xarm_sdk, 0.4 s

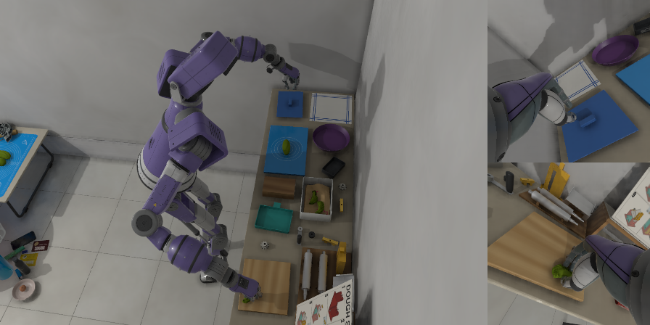R 137 -581 29, 0 1 -100, 91 -42 0, 20, tips 15 29 124, 24 64 125, 6 64 125, -10 41 62. L 551 386 127, 0 0 -100, -96 29 0, 5, tips 15 -33 125, 15 -61 126, 6 -44 74, -10 -40 66. Base. Camera 74 -1239 1631, 8 62 -78, 98 -19 -5
right.set_servo_cartesian([136.8, -581.3, 29.3, -179.8, -0.3, 65.4])
right.set_gripper_position(176)
right.move_thumb(14.8, 29.4, 123.8)
right.move_index(23.9, 64.4, 124.7)
right.move_middle(6.3, 64.1, 125.2)
right.move_ring(-9.9, 41.3, 62.1)
left.set_servo_cartesian([550.9, 386.3, 126.7, -179.8, 0.0, -106.7])
left.set_gripper_position(41)
left.move_thumb(14.8, -32.6, 124.7)
left.move_index(15.4, -60.7, 125.7)
left.move_middle(6.2, -43.8, 74.4)
left.move_ring(-9.8, -40.3, 66.1)
base.move(0.0, 0.0, 0.0)

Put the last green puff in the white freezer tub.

right.set_servo_cartesian([141.6, -577.3, 80.9, -180.0, -0.3, 65.5])
right.set_gripper_position(160)
right.move_thumb(14.8, 30.0, 123.9)
right.move_index(23.9, 64.7, 125.0)
right.move_middle(6.3, 64.3, 125.2)
right.move_ring(-9.9, 41.3, 62.0)
left.set_servo_cartesian([550.9, 386.4, 126.6, -179.8, 0.0, -106.7])
left.set_gripper_position(47)
left.move_thumb(14.9, -32.7, 124.6)
left.move_index(15.6, -61.2, 125.9)
left.move_middle(6.2, -43.7, 73.7)
left.move_ring(-9.8, -40.4, 66.2)
base.move(0.1, 0.1, 0.0)
